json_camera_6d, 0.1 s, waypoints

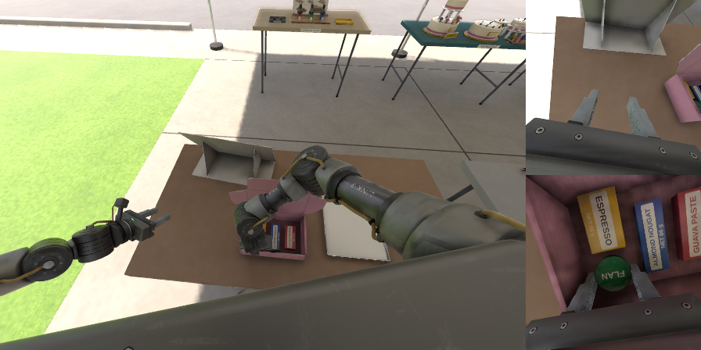R -23 278 780, 2 41 91, 100 7 -6, 54. L -364 140 684, 31 -16 94, 91 34 -25, 48. Base. Head -10 54. Camera 1616, 0 -59 -81
{"right": {"position": [-0.023, 0.278, 0.780], "rotation": [0.088, -0.911, 0.403, 0.996, 0.070, -0.058], "gripper": 0.054}, "left": {"position": [-0.364, 0.140, 0.684], "rotation": [0.281, -0.926, -0.251, 0.907, 0.342, -0.247], "gripper": 0.048}, "base": [0.000, 0.000, 0.000], "head": [-0.175, 0.944]}

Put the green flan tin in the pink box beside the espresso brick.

{"right": {"position": [-0.021, 0.280, 0.792], "rotation": [0.089, -0.912, 0.400, 0.996, 0.073, -0.055], "gripper": 0.065}, "left": {"position": [-0.363, 0.139, 0.684], "rotation": [0.281, -0.926, -0.251, 0.907, 0.342, -0.246], "gripper": 0.048}, "base": [0.000, 0.000, 0.000], "head": [-0.173, 0.943]}
